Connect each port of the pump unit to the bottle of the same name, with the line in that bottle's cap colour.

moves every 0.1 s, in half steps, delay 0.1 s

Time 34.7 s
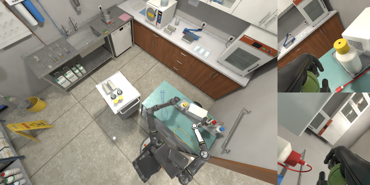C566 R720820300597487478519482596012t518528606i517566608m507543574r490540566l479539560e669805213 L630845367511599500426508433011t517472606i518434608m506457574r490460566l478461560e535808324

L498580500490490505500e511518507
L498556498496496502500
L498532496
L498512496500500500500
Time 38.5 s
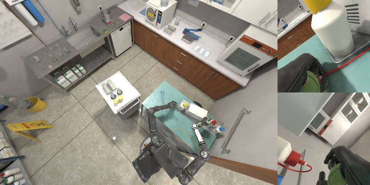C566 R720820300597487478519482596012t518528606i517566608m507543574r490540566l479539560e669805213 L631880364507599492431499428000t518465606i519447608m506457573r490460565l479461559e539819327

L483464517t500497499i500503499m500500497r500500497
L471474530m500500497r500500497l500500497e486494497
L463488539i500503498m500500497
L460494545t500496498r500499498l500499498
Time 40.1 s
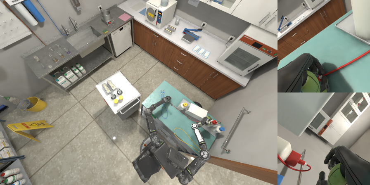C566 R720820300597487478519482596012t518528606i517566608m507543574r490540566l479539560e669805213 L614880384508599493431500428000t518464606i519447608m506456567r490459560l479460554e531823326

hold
hold
L498494496
L499492494
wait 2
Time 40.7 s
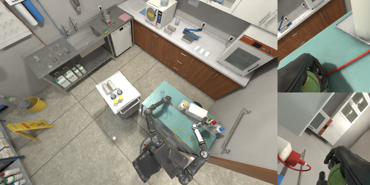C566 R720820300597487478519482596012t518528606i517566608m507543574r490540566l479539560e669805213 L614880384508599493431500428000t518464606i519447608m506456567r490459560l479460554e531823326

hold
L500498498t500497499m500500501
Lt500500499i500498499m500500502r500500502l500500502
Lt500505501i499491500m500501505r499500503
Lt500507501i499488500m500499504r499500504l501502503
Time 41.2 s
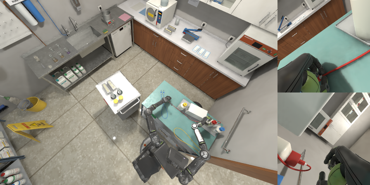C566 R720820300597487478519482596012t518528606i517566608m507543574r490540566l479539560e669805213 L614880384508599493431500428000t518465606i519446608m507456568r490459561l479460555e531823326

Lt500507501i499490500m500499503r500500502l501502503
Lt500503500i499495500m500500502r500500502
Lm500501503r500500502l500500501
Ll500499501
Lr500501501
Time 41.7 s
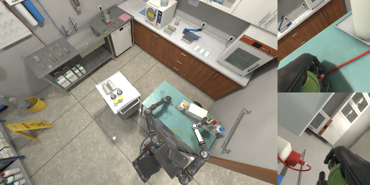C566 R720820300597487478519482596012t518528606i517566608m507543574r490540566l479539560e669805213 L614880384508599493431500428011t518471607i517434608m507456574r490459565l479462559e531823326

Lr500501501
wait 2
L498492498
L498484498
L500470496
L500452496e502482498
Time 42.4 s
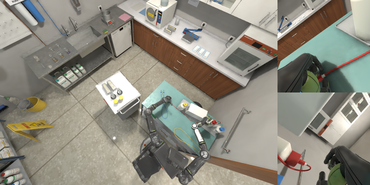C566 R720820300597487478519482596012t518528606i517566608m507543574r490540566l479539560e669805213 L614879384508599493431500428011t518472607i517434608m507456574r490460566l479461559e531822326

L500434498
L498424498
L498426496
L500428498
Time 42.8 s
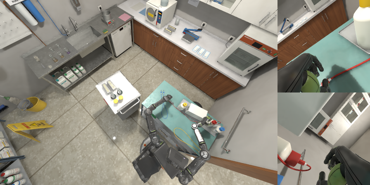C566 R720820300597487478519482596012t518528606i517566608m507543574r490540566l479539560e669805213 L614866384508599493431500428011t518472607i517434608m507456574r490460566l479461559e531819326

L500438498
L500456496
L498474496
L498488498
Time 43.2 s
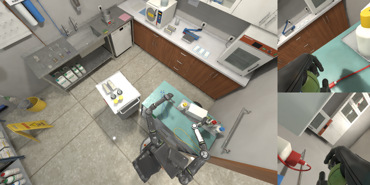C566 R720820300597487478519482596012t518528606i517566608m507543574r490540566l479539560e669805213 L614854384508599493431500428011t518472607i517434608m507456574r490460566l479461559e532815326

hold
hold
hold
hold
R497490492502500502500t499491501i499510500 L501494484
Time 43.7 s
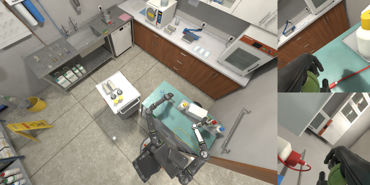C566 R720820300597487478519482597012t518528606i517566608m507543574r490540566l479539560e669805213 L614852384508599493431500428011t518472607i517434608m507456574r490460566l479461559e532815325

R491480487505498506500t497484508i497520511e509494487 L503490468
R484466479507496511500t498479515i498528518 L505482442e477494492
R478454472511494515500t499472514i500528512e500454470 L507476418
R475442468512494519500t502476508i501517503e487432467 L508472404
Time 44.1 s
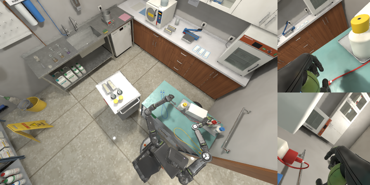C566 R718816297598494480518480596045t515508619i514593624m507543574r490540566l479539560e671803210 L615850375508599493431500428011t518472607i517434608m507456574r490460566l479461559e529815325

R473440466512494521500t501486501i501508499e487434463 L508472398
R473440466512494521500t499494499i500503500e496448457 L509472396
R473442466512494521500e502462456 L510472399
R473440464512496519500 L511472397
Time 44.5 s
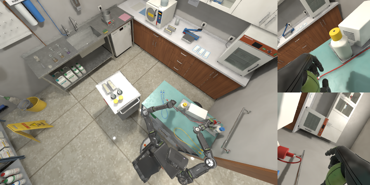C566 R712804290598511485517473595071t516489623i515607623m507543574r490540566l479539560e669789200 L617845353508599493431501428011t518472607i517434608m507456574r490460566l479461559e524814323

R473438460512496519500 L511472397
R471438457512494519500 L509472394
R474442456512494519500 L509472394498500500500
R476448454512494521500 L511472397e517460493
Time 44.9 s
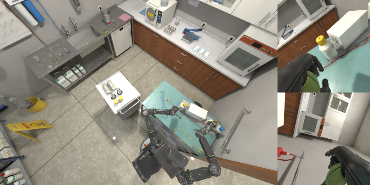C566 R705791282596526491517467593071t515488623i515604624m507543574r490540566l479539560e669781189 L619839330508599493431500428011t518472607i517434608m507456574r490460566l479461559e525811322

R478452454512494521500 L511472397
R482460454512494521500 L511472397500500500500
R486468457514494521500 L513476397
R491478465514494521500 L519480395
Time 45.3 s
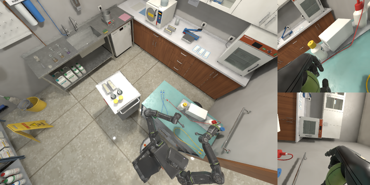C566 R701782273591542499519461590071t515488623i515604624m507543574r490540566l479539560e670777178 L622833307508599493431501428011t518472607i517434608m507456574r490460566l479461559e530801321

R494486473512494521500 L525484398498500500500e554436476
R498488478512494521500 L530488400e561434471
R498488478512494521500 L534492401498500498500e569438466
R498492478512494521500 L540500401e578444460
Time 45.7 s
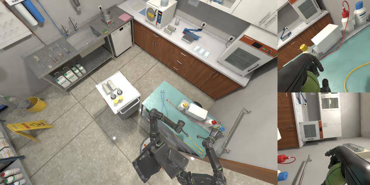C566 R699780268583556508521456587071t515488623i515604624m507543574r490540566l479539560e673778170 L628830285508599493431500428011t518472607i517434608m507456574r490460566l479461559e542788316

R498494478514494521500 L546504405496500498500e582448455
R498494478514494521500 L554510410496500496500e584458453
R500494478512494519500 L557516414496500496500e589468449
R500498474512494519500 L561522419494498496500e589476447
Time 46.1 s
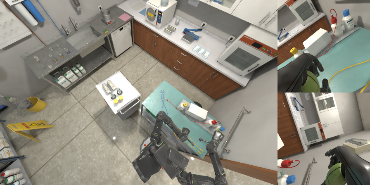C566 R699779264572567518525451583071t515488623i515604624m507543574r490540566l479539560e676781164 L640832265510599491431501427011t518472607i517434608m507456574r490460566l479461559e561776306

R498498470514494521500 L565524423e589484445
R497500470512494521500 L566528427496500496500e587494443
R496500472512492521500 L568530429497500494500e583502443
R496502476512492521500 L568532431497498494500e579510440
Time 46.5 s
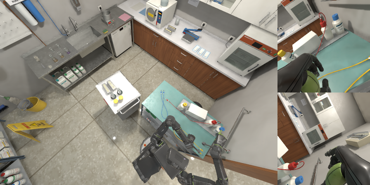C566 R698780258559575528529447580071t515488623i515604624m507543574r490540566l479539560e679784156 L655838247513598488432500427011t518472607i517434608m507456574r490460566l479461559e581772293

R498504478512494521500 L570532432496498496500e577516438
R498508478512494521500 L568530433496500496500e573524442
R496510478514494521500e518536471 L568530431497500494500e580546454
R494526473512494519500e519546465 L566534431497500494500e587574465
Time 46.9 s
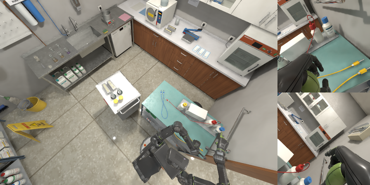C566 R698782253545581539534445576071t515488623i515604624m507543574r490540566l479539560e681790149 L671845232516598486433500426011t518472607i517434608m507456574r490460566l479461559e599776279

R493542469512494519500 L566540435496500496500e583588469
R492552473511494517500 L555548446496500496500e572594474
R492552481509496515500 L540554457496500496500e560596481
R493540491505496510500 L520546476e539578491
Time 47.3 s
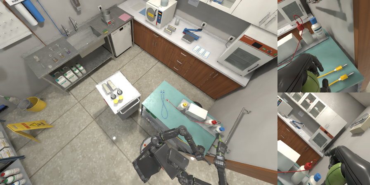C566 R697792247532582548539443572071t515488623i515604624m507543574r490540566l479539560e684800140 L685856219518597484433500426011t518472607i517434608m507456574r490460566l479461559e617794272

R494524498501498506500 L505530492e520550500
R494510500 L498514500e510528501
R496500500500500500500
R496498500
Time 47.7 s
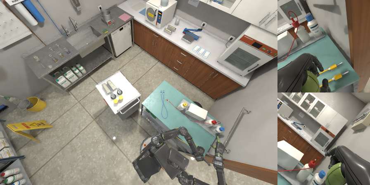C566 R696797246528582550540443572071t515488623i515604624m507543574r490540566l479539560e685804137 L687862217518597483433500425011t518472607i517434608m507456574r490460566l479461559e622806271

hold
L498498500
hold
R496498504 L496498502
R496498506 L496500504
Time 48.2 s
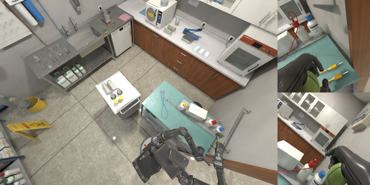C566 R696797246528582550540443572071t515488623i515604624m507543574r490540566l479539560e685804137 L687862217519597483433500426011t518472607i517434608m507456574r490460566l479461559e622807271

hold
hold
hold
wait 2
L498504500
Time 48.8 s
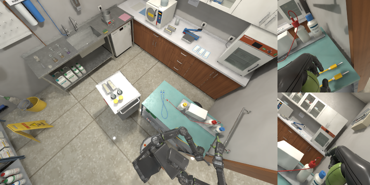C566 R696797247528582550540443572071t515488623i515604624m507543574r490540566l479539560e685804137 L687862217519597483433500426011t518472607i517434608m507456574r490460566l479461559e622807272

L502516496e510528497
L507532491500502498500e516554499
L511546489498502498500e518570498
L509550489498502498500e514572497
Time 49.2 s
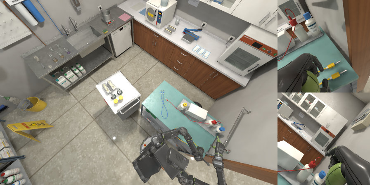C566 R696797247528582550540443572071t515488623i515604624m507543574r490540566l479539560e685804137 L689868216519597483433500426011t518472607i517434608m507456574r490460566l479461559e624813272

L507544491e511560493
L502530494
L500518498
L498514500
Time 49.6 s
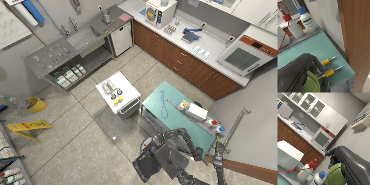C566 R696797247528582550540443572071t515488623i515604624m507543574r490540566l479539560e685804137 L690877214519597482432500427011t518472607i517434608m507456574r490460566l479461559e626825271

L498512502e502522498
L498506500e502530498
L498502500e500524502
L496500500e500512500
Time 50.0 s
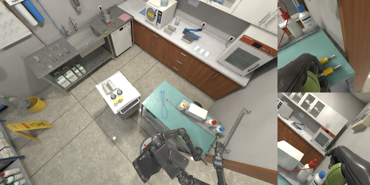C566 R696797247528582550540443572071t515488623i515604624m507543574r490540566l479539560e685804137 L690880214519597483432500427011t518472607i517434608m507456574r490460566l479461559e627829271

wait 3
L498498502
L498500502
L498504500
L498506500
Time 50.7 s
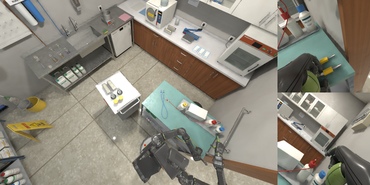C566 R696797247528582550540443572071t515488623i515604624m507543574r490540566l479539560e685804137 L690880214519597483432500426011t518472607i517434608m507456574r490460566l479461559e627831271

hold
Lt500501500
hold
hold
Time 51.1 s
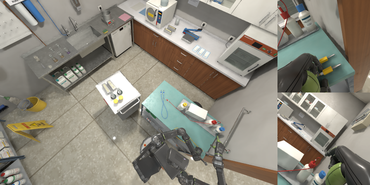C566 R696797247528582550540443572071t515488623i515604624m507543574r490540566l479539560e685804137 L690881214519597482432500427011t518471606i517434608m507456574r490460566l479461559e627831271

hold
L498498500t499499501i500502500
L498496500t500496501i501505500
hold
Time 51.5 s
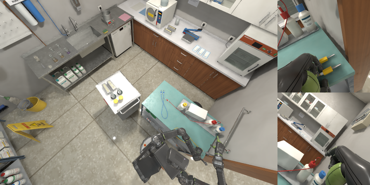C566 R696797247528582550540443572071t515488623i515604624m507543574r490540566l479539560e685804137 L690880214519597482432500427010t517471606i517435608m507456574r490460566l479461559e627831271

Lt500496500i500505500
Li500505500
Lt500498500i501505500
Lt500503500i501505500
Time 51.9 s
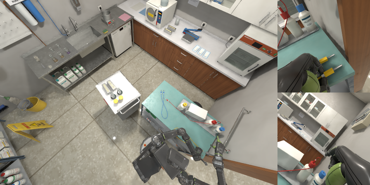C566 R696797247528582550540443572071t515488623i515604624m507543574r490540566l479539560e685804137 L690880214519597483432500426003t517467606i518442608m507456574r490460566l479461559e627831271

Lt500502500i500501500
Lt500498499i500502499m500500499r500500499
Lt500495498i500503498m500500497r500500497l500500498
Ll501500497
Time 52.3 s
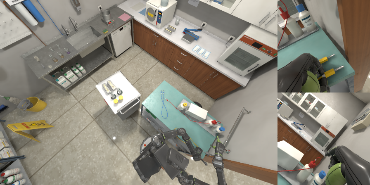C566 R696797247528582550540443572071t515488623i515604624m507543574r490540566l479539560e685804137 L690880214519597483432500426001t517467606i519445608m507456574r490460566l479461559e627831271

Lt500498499m500500497r500500497
Lt500497499m500500497r500500497l501499498
Li500503499m500500497r500500497l500499498
Lm500500497
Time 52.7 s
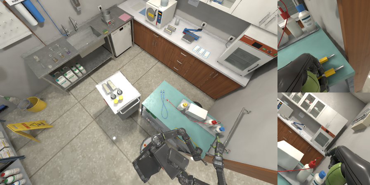C566 R696797247528582550540443572071t515488623i515604624m507543574r490540566l479539560e685804137 L690880214519597483432500426000t517465606i519446607m507456570r490460562l479460556e627831271

Lm500500497r500499498l500499498
hold
hold
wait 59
L496490502t501496499i501504499m500500501l500500501
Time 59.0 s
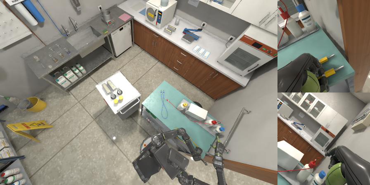C566 R696797247528582550540443572071t515488623i515604624m507543574r490540566l479539560e685804137 L690880214519597483432500426000t517465606i519446607m507456566r490459559l479459553e627831271

L496480502t501494497i501506497m500499499r500499499l500500499
L498466504t501493497m500499498r500499498
L497454510502502500500i501506497l500499498
L494444528512504503500m500500498r500499498e493458513
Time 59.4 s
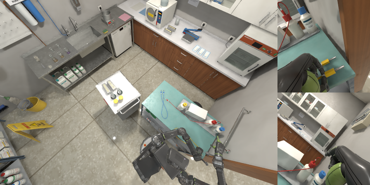C566 R696797247528582550540443572071t515488623i515604624m507543574r490540566l479539560e685804137 L690875215519597483432500427000t517464606i519447608m507455565r490458558l478459553e627829271

L492442546522508506500e491448515
L491444563528512506500m500500498l500500499
L487450579532512507500
L485454583534512507500
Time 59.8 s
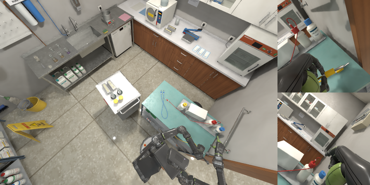C566 R696797247528582550540443572071t515488623i515604624m507543574r490540566l479539560e685804137 L689863227514599498427509433000t517464606i519447608m507455563r490457557l478458551e624820276

L487458583534514507500
L487460581533514509500
L485460579533512509500e469456532
L483458579534512507500
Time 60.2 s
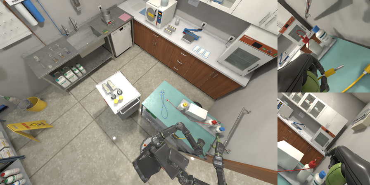C566 R696797247528582550540443572071t515488623i515604624m507543574r490540566l479539560e685804137 L686854246509597522419520445000t518464606i519447608m507455562r490457557l478458551e619811284

R496496500 L479458579534512507500
L477460582532512507500
L475460586530512506500
L471460588529512508500e448468546
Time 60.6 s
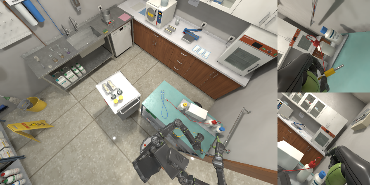C566 R696797247528582550540443572071t515488623i515604624m507543574r490540566l479539560e685804137 L681845265508589544413528459000t518464606i519447608m507455562r490457557l478458551e610803293

R496498502 L467458586530512506500e442468543
R495500510498498496500 L465460585530512506500e440474543
R494502520497496492500 L465460585528510506500e436480543
R493504540493492487500 L465460587528510506500e432482541
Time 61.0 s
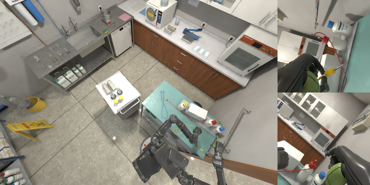C566 R696797248529582550538443573071t515488623i515604624m507543574r490540566l479539560e685804137 L675836285508578562408530474000t518464606i519447608m507455562r490457557l478458551e598796303

R491508555490490481500 L465462587530512506500e428486540
R489510565488488477500 L465460585530512506500
R488512567488488475500 L465460585528510506500
R489516565488486473500 L465460585528512506500
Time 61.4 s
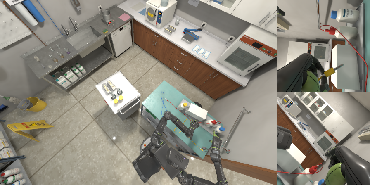C566 R694799260537581546524444580071t515488623i515604624m507543574r490540566l479539560e687801147 L667827305511563577405530489000t518464606i519447608m507455562r490457557l478458551e582793312

R489518565488486473500 L463462585530512506500e419504529
R489520565488486475500 L463460585530512506500e418506525
R489524565488486475500 L465460583528512506500e422514524
R488530569488486475500 L465462585528512506500e424520520
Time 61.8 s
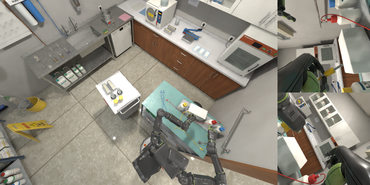C566 R693804275548577542504450586071t515488623i515604624m507543574r490540566l479539560e687799160 L660818325516545588403525504000t518464606i519447608m507455562r490457557l478458551e564794318

R488536575488486475500 L467464588530512506500
R490540577488488475500 L469464588530512506500
R490544575488488475500 L475468588528510506500t501492497i502507496r499499499
R490546571488486475500 L489484579522508506500
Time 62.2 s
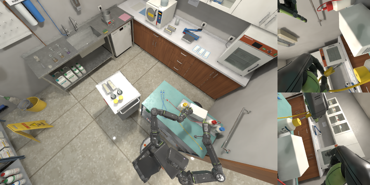C566 R691812292558571540486460590071t515488623i515604624m507543574r490540566l479539560e686799175 L653810345522527594403518518000t518464606i519447608m507455562r490457556l478458551e547800323

R490548569488486475500 L505500567516506503500i501507496
R493546564490488477500e475494560 L516510547510504501500t500493497
R493540556492490479500e471488554 L521516532
R493526538493492483500 L519514518
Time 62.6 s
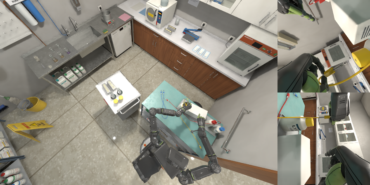C566 R689823308567563540471472592071t515488623i515604624m507543574r490540566l479539560e682800190 L654811359525517595404514523000t517464606i520447608m507455562r490457556l478458551e543805324

R494516520497494492500 L511508507
R500506506498498496500
R500500500 L502498496
hold
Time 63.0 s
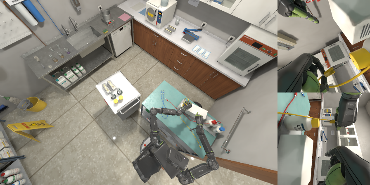C566 R689827313569560541466477591071t515488623i515604624m507543574r490540566l479539560e679800196 L656813361525517595404514523000t517464606i520447608m507455562r490457556l478458551e545806325

hold
hold
hold
R500498494
R503498492 L501496492
